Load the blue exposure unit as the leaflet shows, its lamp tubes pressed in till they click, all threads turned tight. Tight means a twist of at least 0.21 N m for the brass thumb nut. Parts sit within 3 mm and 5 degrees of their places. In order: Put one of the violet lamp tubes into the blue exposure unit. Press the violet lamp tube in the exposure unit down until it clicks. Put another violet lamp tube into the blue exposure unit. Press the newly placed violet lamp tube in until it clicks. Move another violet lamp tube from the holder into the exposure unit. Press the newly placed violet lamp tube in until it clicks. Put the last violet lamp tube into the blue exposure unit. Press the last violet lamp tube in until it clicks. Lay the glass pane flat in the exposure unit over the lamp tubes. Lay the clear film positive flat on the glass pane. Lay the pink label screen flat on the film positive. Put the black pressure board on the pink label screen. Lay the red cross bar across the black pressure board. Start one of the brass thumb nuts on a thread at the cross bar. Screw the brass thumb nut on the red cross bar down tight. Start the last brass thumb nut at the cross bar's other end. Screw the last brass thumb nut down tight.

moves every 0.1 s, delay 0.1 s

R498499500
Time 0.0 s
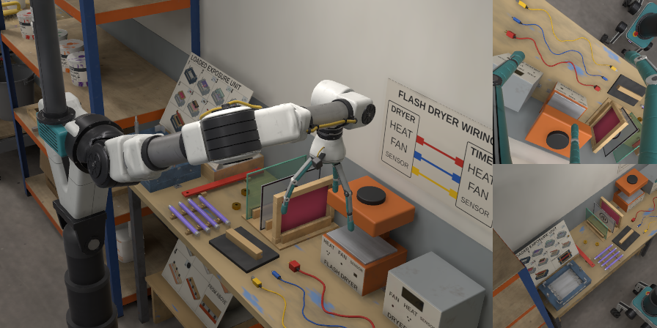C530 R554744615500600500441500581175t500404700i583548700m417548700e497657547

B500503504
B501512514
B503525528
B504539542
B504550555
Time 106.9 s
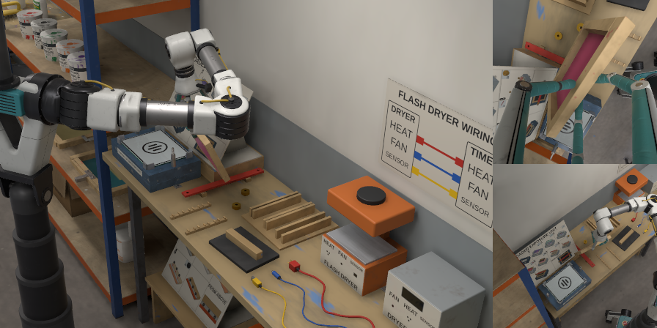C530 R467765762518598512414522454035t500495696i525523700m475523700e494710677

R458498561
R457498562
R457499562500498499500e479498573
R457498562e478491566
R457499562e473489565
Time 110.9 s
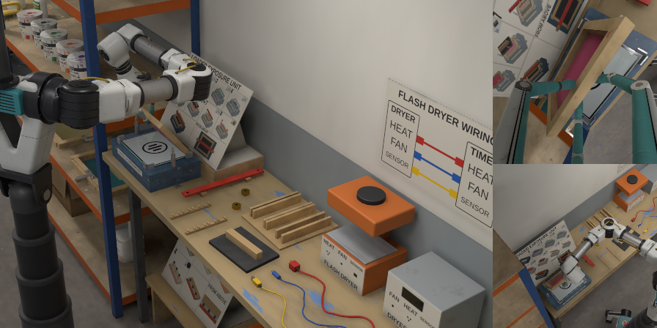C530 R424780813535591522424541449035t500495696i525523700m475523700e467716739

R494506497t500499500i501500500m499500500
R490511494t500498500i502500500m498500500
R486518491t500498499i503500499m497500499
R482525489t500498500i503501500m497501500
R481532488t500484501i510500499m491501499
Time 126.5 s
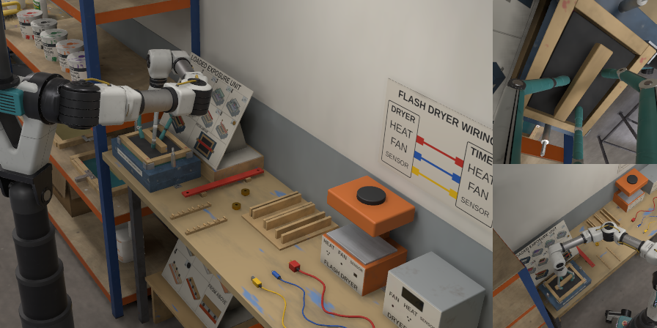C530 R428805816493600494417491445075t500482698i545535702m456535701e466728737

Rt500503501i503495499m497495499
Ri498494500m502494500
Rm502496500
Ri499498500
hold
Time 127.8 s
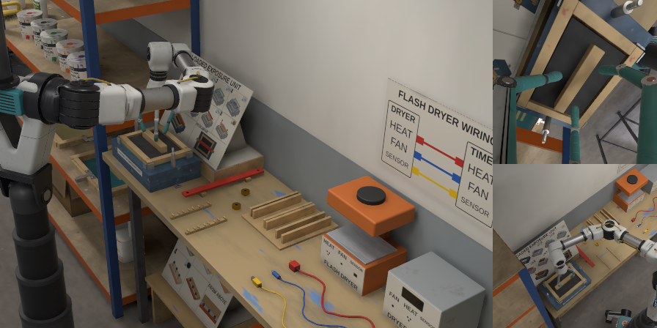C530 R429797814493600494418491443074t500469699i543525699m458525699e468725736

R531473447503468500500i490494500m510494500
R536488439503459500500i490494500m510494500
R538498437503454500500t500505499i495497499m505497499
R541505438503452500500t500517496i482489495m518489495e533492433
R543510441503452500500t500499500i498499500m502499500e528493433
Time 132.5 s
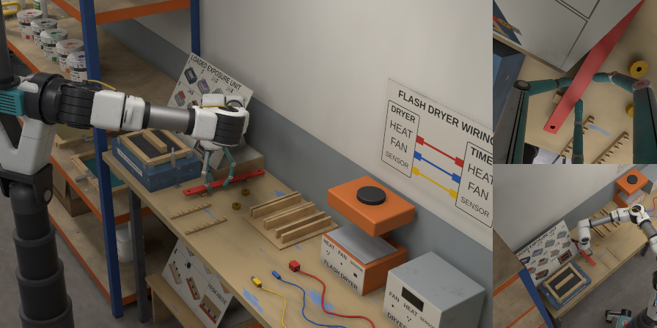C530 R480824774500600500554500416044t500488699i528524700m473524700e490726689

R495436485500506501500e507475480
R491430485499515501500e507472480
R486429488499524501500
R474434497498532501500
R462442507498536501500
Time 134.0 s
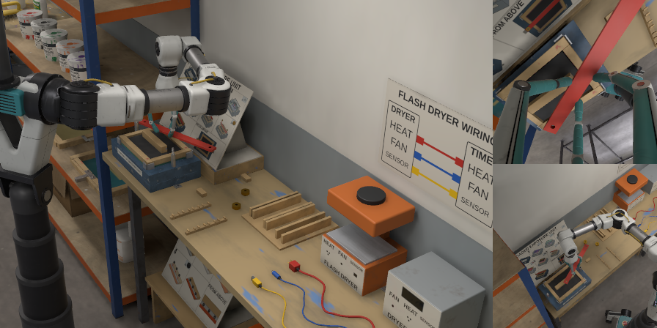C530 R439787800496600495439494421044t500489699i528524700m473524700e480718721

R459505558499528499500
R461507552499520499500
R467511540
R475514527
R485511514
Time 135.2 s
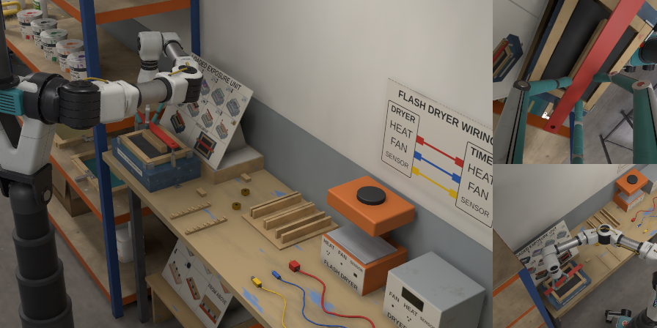C530 R422793824496600495417493445044t500489699i528524700m473524700e459721745

R498505499500502500500
R498505499
R498506499
R498506499
R498507499
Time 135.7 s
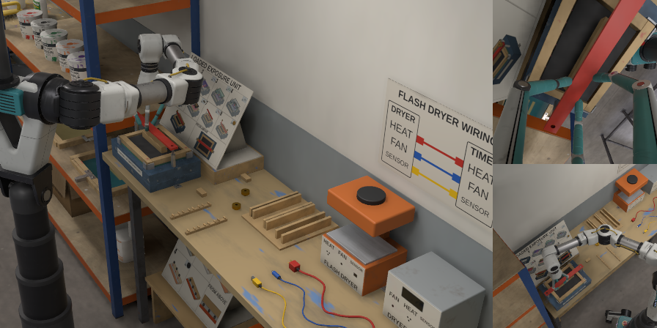C530 R422795824495600495416493446044t500489699i528524700m473524700e459722745

R498507499
R498506499
R498506499
R499506499
R499506499
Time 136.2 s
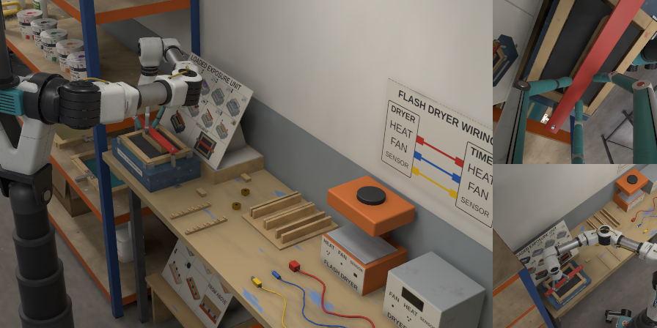C530 R421798824495600495416493446044t500489699i528524700m473525700e459724745

R499506500
R498506499
R498506499
hold
hold
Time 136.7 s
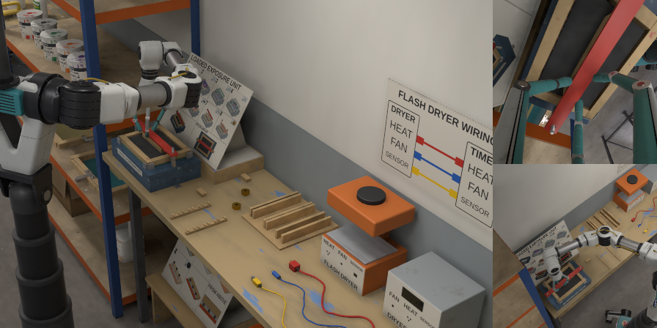C530 R421802824495600495416493446044t500489699i528524700m473525700e459725745

hold
Rt500492500i520512500m480512500
Rt500488500i522512501m478512501
Rt500488500i521513500m479513500
R499500499t500496500i513506498m487506498
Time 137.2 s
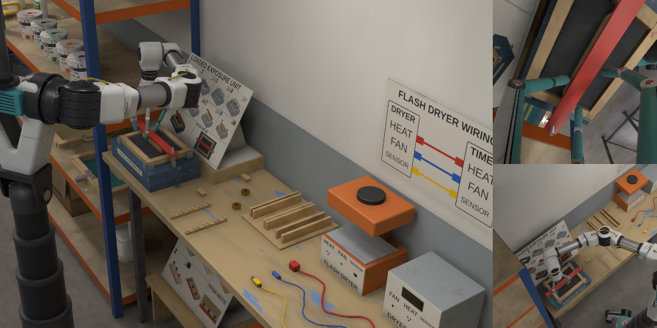C530 R421802824495600495416493446083t500478699i549536701m452536701e458726745

Rt500503500i504498499m495498499
Rt500505500i500494499m499494499
Ri498494500m502493500
Ri499496500
hold
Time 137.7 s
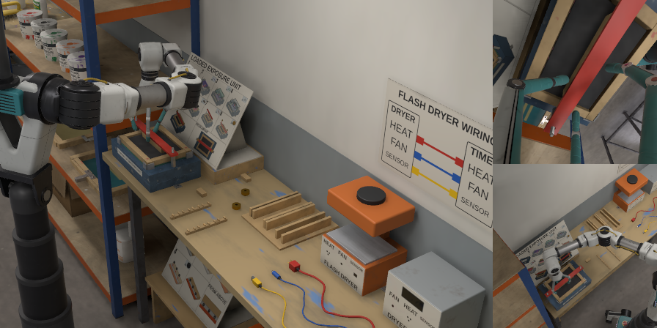C530 R421802824495600495416493446081t500482699i553532699m448532699e458726745

Rm500499500
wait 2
R501484496t500492501i495497500m505497500
R504470491i491494500m509494500
R512459479500498500500t500494500i490494500m510494500
R520459465500494500500i490494500m510494500
R529468452501486500500i490494500m510494500
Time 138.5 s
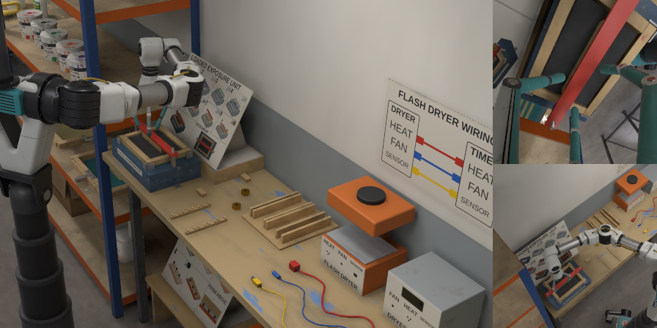C530 R423796822495600495416493446072t500475700i545526700m456525700e461723743

R534479444501478500500i490494500m510494500
R536490440502471501500i489494500m510494500
R537498438501466501500i489494500m511494500
R538503438501463501500i495497500m505497500e537495437
R540505440501462500500t500510498i489494497m511494497
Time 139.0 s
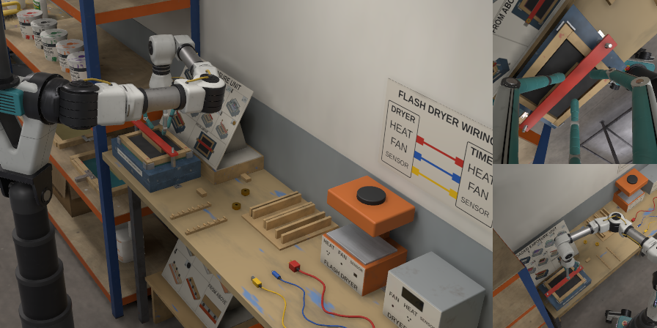C530 R436788801496600497435495424048t500474699i528516700m471516700e478720724

R544507444501462500500t500500501i498499500m502499500
R548509448501463500500t500503499i494497499m506497499
R554512455501463500500t500495501i501500501m499501501
R558514462502463500500m500500501
R562516471502462500500
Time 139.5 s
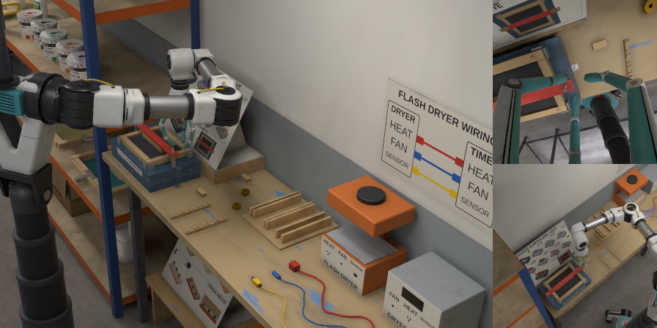C530 R455791780498600497481497402034t500478699i521512699m479512699e490718699

R565517478502462500500
R567517483501462500500t500499500
R567519486501462499500
R567521488502462499500
R566523488502463499500
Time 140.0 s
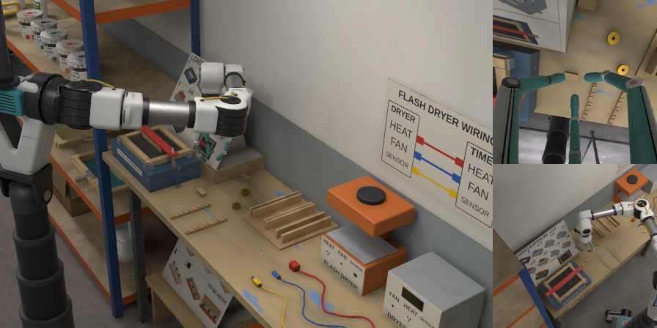C530 R481799771498600498531499405038t500475699i522512699m478513700e493717684

R561529489502469499500
R554534491501475498500
R539538493501484498500
R524536495
R511526497
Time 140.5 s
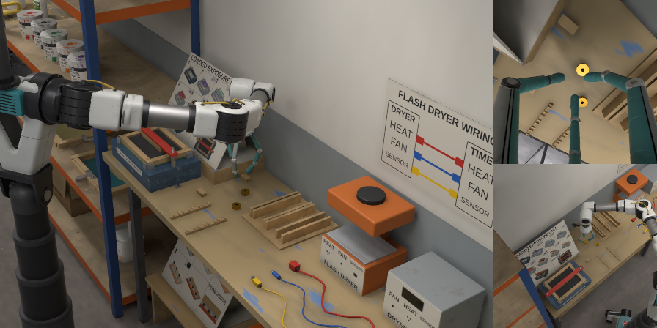C530 R504811768499600500566500425038t500474699i522512699m478513700e493720681

hold
hold
hold
hold
R498505500e500500504
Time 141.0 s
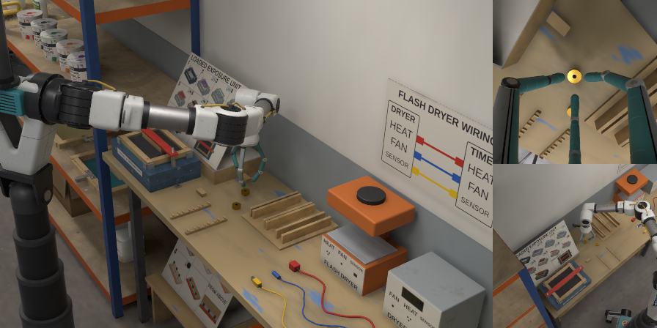C530 R508818767500600500568500427038t500474699i522512699m478513700e492722682

R497512500
R497518501
R498521500
R498521500
R498519499
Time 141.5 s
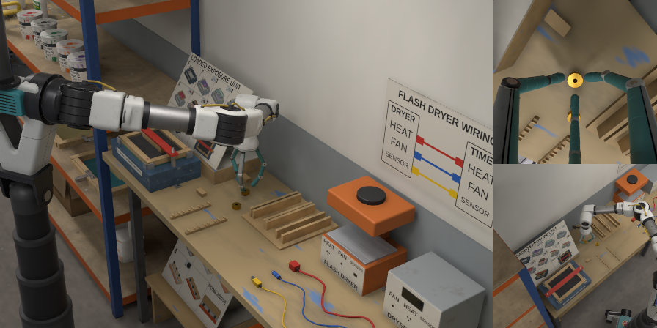C530 R507824767500600500568500427038t500474699i522512699m478513700e492723683

R498514499
R498509499
hold
hold
hold
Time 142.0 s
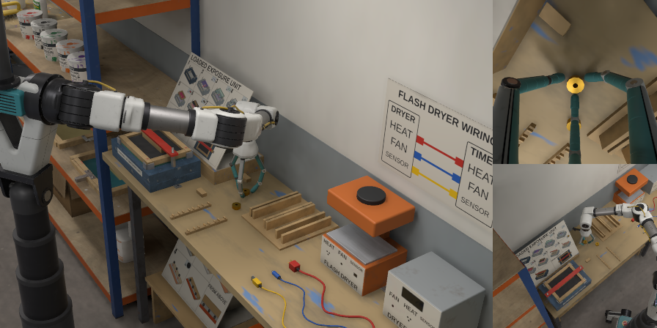C530 R507829767500600500568500427038t500474699i522512699m478513700e491725684

hold
Rt500503500i498499501m503498500
Rt500505500i496498501m505497500
Rt500505500i496498500m505497500
Rt500505500i495497500m505497500
Rt500505500i495497500m505497500
Rt500505500i495497500m501500500
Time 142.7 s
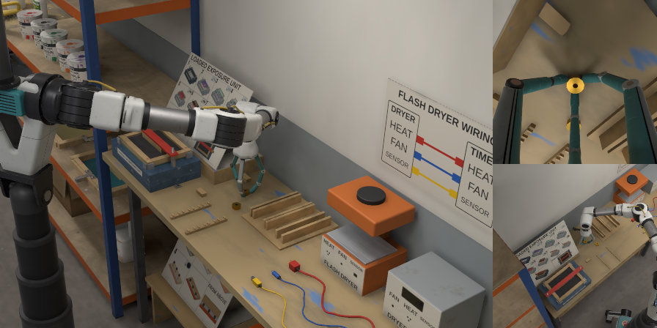C530 R507829767500600500568500427027t500480699i518510700m483510700e491725684

Rt500504499i494497498m506497498
Rt500508497i488494495m512493495
Rt500510496i486492494m515491494
Rt500508497i489493495m512493495
Rm512494496
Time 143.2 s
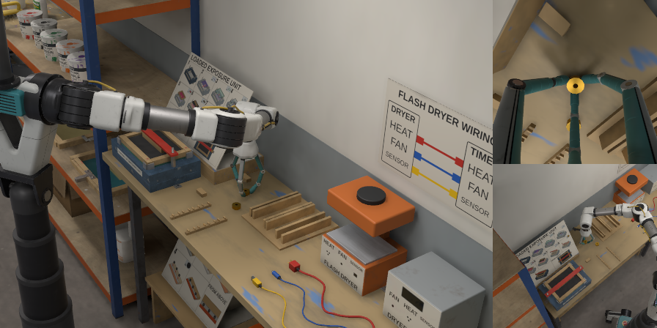C530 R507829767500600500568500427023t500482699i516510700m484509699e491725684

Ri488493496
Rm512494496
hold
Rm513494496
Rt500509497i487492495
R499497500i486492495m513493495
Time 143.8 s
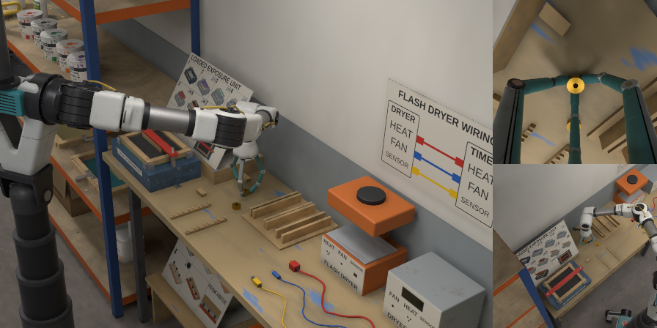C530 R507829767500600500568500427024t500482699i517509699m485509699e491725684

R499492500m514493495
R499485499i485492494m514492495
R499473499
R498462499500499500500t500509497
R496448500500496500500
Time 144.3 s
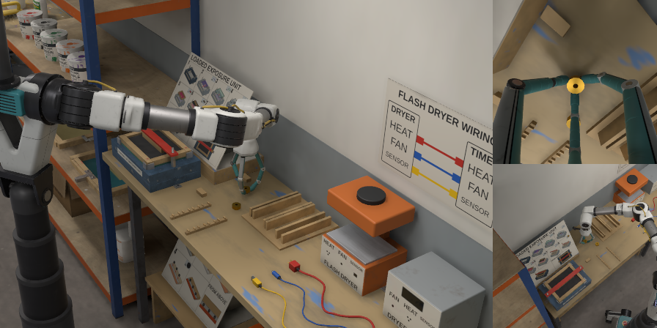C530 R507826767500600500568500427023t500482699i516509699m485509699e492724683

R493439501500490500500t500510497i485491495m516493495
R485438501500476500500
R477442502499461500500t500511497i484491494m516492494
R468451504499449500500
R462459505499443500500
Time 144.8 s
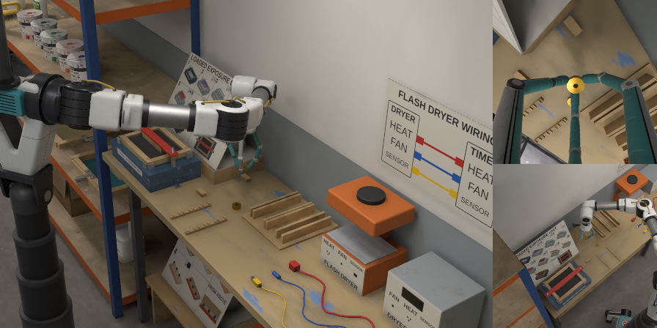C530 R503802768500600501586500448023t500483699i517509699m485509699e493716679

R456468506499441500500
R453474506499441500500e500493508
R450478507499441501500e500493509
R449481508500441501500
R448484509500441501500
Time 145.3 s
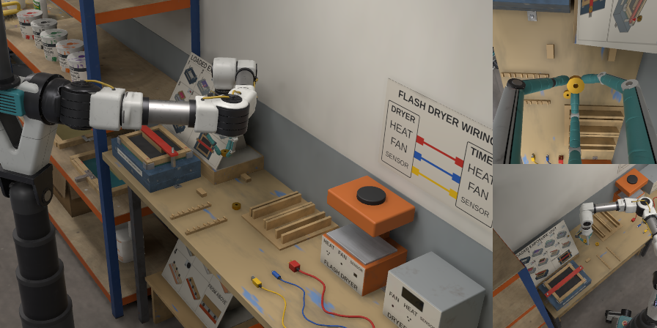C530 R486791770500600500597500526023t500483699i517509699m485509699e493713682

R448485511500440500500
R448487514500440500500
R448488516500440500500
R448491518499441501500
R449493520499442501500
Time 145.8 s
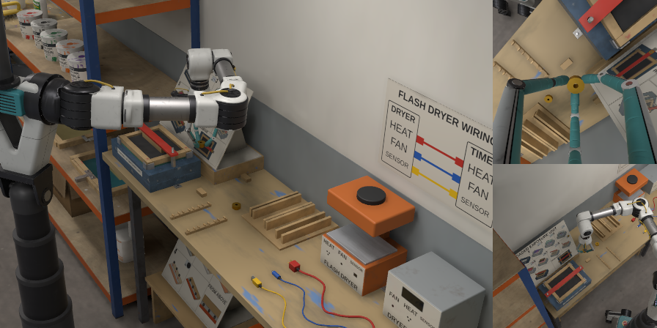C530 R468786775500600500554500584023t500483699i517509699m485509699e492713689

R449498521500448501500
R451502521500457500500
R460509517500472500500
R472514512500485500500e493504520
R485512506e497502508
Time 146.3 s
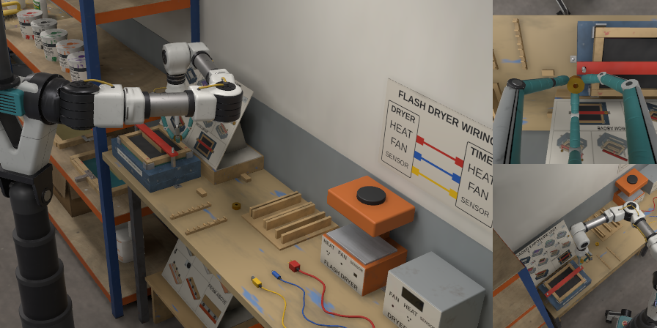C530 R449786783500600500491500600023t500483699i517509699m485509699e489715704

R493507502e499501502
hold
hold
hold
R499499499
R499501498501500499500
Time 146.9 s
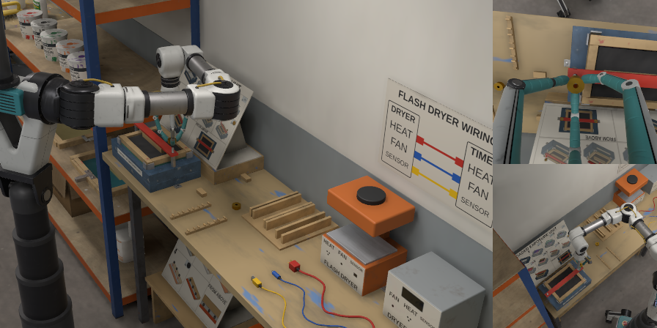C530 R445790785499600500486500599023t500483699i517509699m485509699e487715707

R499503497502500499500
R499505497502500498500
R499506498
R499506499t500510497i482491493m516493494
R499506499
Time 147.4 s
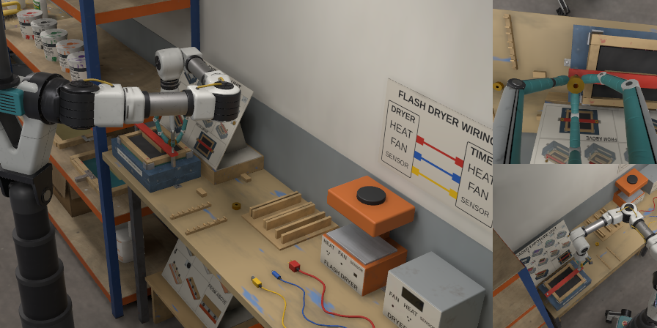C530 R446791784501600501486499599023t500483699i517509699m485509699e488716705

R499506499
R499506499i483492494
R499506499
R499506499
R498506499
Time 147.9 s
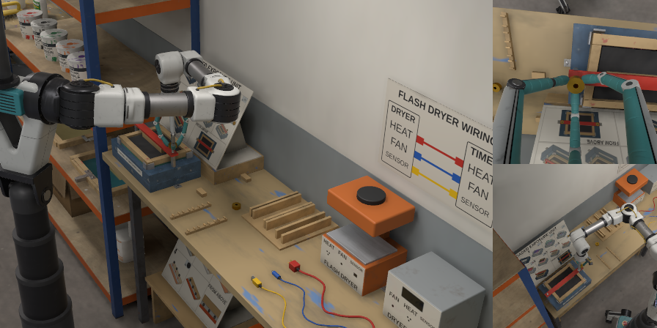C530 R446794784501600501486499599023t500483698i516510699m485509699e488717705

R498506499
R498505499
hold
R499501499
R499500499
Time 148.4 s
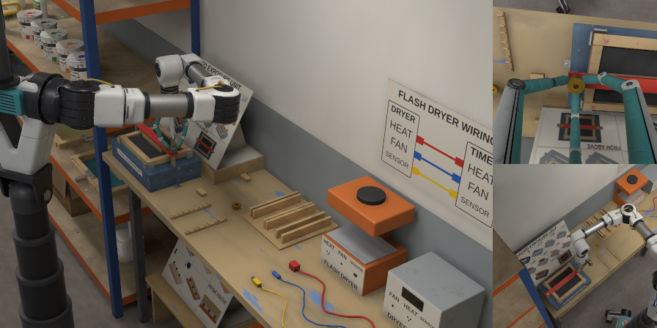C530 R446797784501600501486499599023t500483698i516510699m485510699e488718705

hold
hold
R499500499500506500500t500511497i480488492m520491493
R499500499500516500500t500512496i478487491m522489491
R499500499500535500500t500513496
R499500499501553500500i478488491
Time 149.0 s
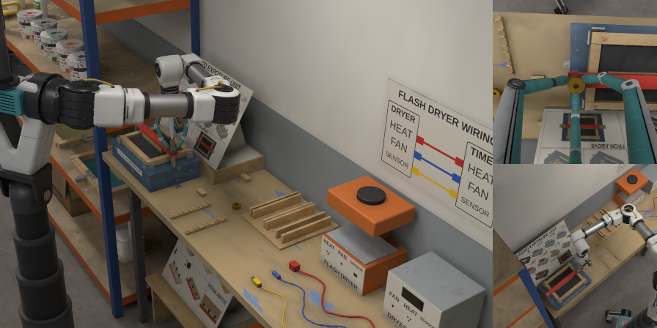C530 R446797784501600502494499600023t500483698i517509699m486510699e488718705

R499500499501566501500
R499500499501572501500
R499500500501574501500
R499500500500575501500i476490491m520489492
R499500500500575501500
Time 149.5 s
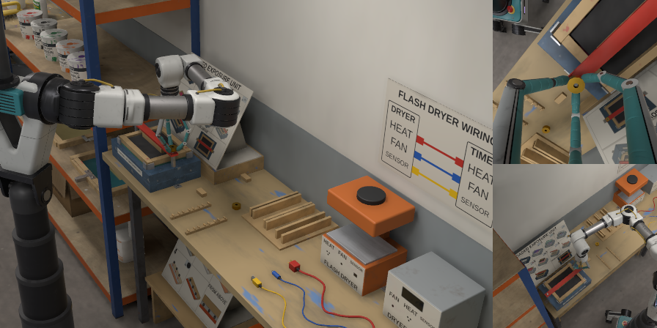C530 R446797784501600501574498568023t500483698i518508699m487510699e487720705

R499500500500576501500e500503499
R500500500501575500500
R500500500501575500500
R500500499501575500500i476491491m519489493
R501500499501575501500
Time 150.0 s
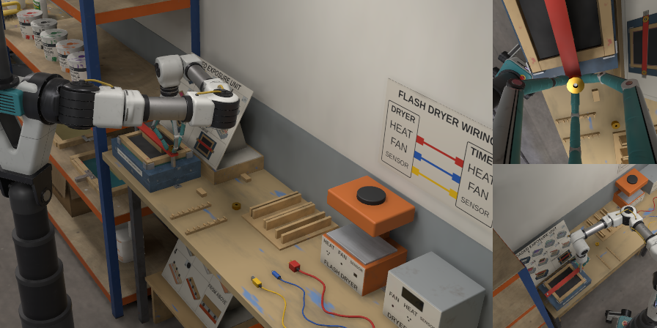C530 R445797784501600501596499473023t500482699i517508699m486509699e487722705

R501500499500576501500
R501500499500576501500
R501500499500576501500
R500500498500575500500
R500500498500575500500e500503498
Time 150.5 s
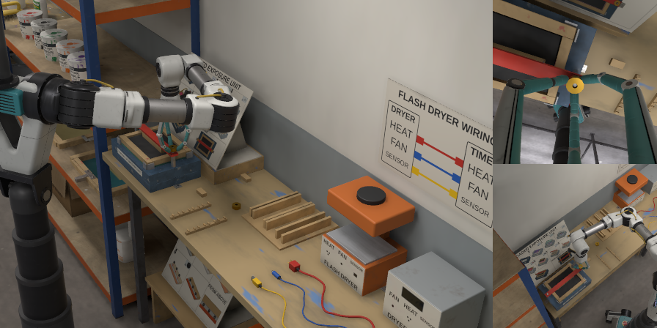C530 R445797784500600501527501404023t500482699i516509699m485508699e487724705

R500500498500575500500t501515495m522491492
R500500498500575501500
R500500498500575501500
R500500497500575501500
R500500497500575500500i479489492m523492492
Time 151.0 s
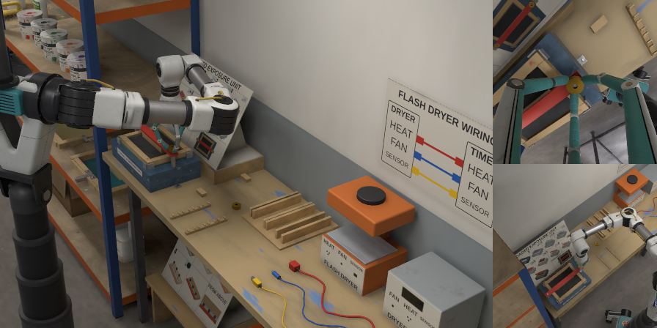C530 R446797785500600502433501426023t500482699i515510699m484508699e486726704

R499500497500575500500
R499500498500575500500
R499500498500575501500
R499500498500575501500e499505498
R499500498500575501500i480487492
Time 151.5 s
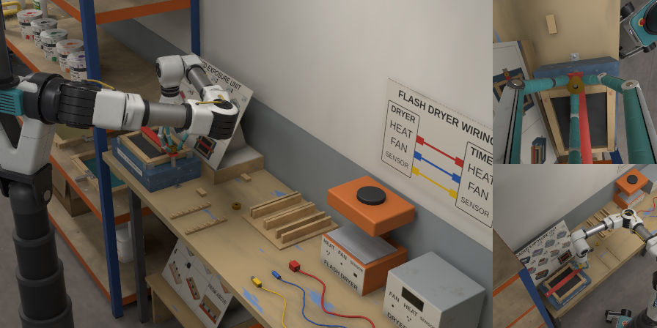C530 R446797784500600502402500518023t500483698i515510699m484509699e486729704

R499500498500572500500
R498500498500553500500
hold
Rt500513496i478488491m522489491
R498500498500504500500
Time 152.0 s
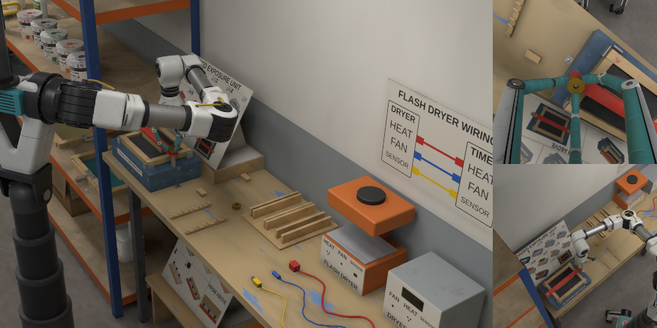C530 R446797784501600502441499580023t500483698i516509699m485510699e485731704

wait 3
R499498499
hold
hold
R498499499
hold
hold
R499498499
Ri477489491
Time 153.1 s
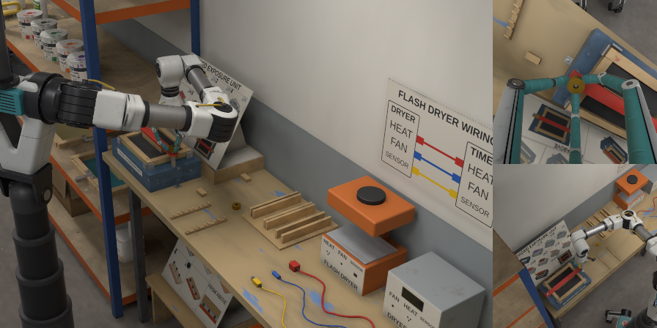C530 R446797784501600502442499582023t500483698i516510699m485510699e485731704

R499499499500499500500t500509498i484492495m516492495
R498499499500496500500t500502500i495498499m505498499
R498500499500487500500t500499500i501500500m499500500
R497500499500466499500t500499500i501500500m499501500
R498500499500444499500t500498500i502500500m499501500
R498499500500428499500t500498500i502501500m499502500
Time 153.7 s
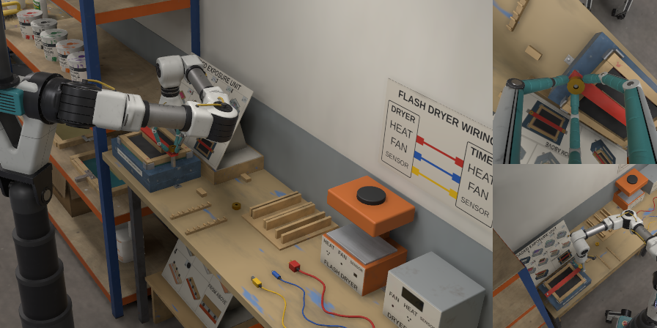C530 R446797784501600502427499569027t500482699i518511699m482510700e485731704

R498498500499421499500
R498498500499419499500m500501499
R498498500499418499500t500499500m499501500
R498498500500418499500
R499498500500417499500t500498500m498500500
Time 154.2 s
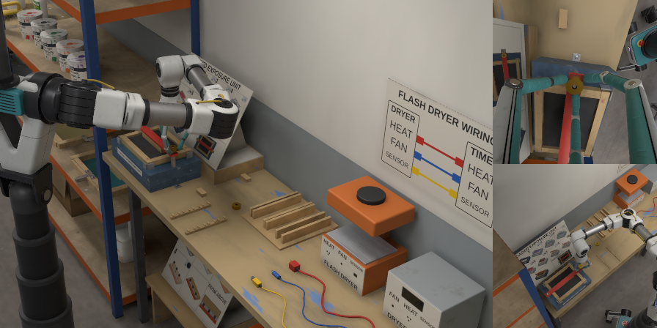C530 R446797784500600501409501459032t500479699i520512699m481512700e486728704

R499499499500417499500e503490499
R498499500500417499500
R498498500500418499500t500499501i501500500
R498498500499418499500t500499501
R498498500499418499500
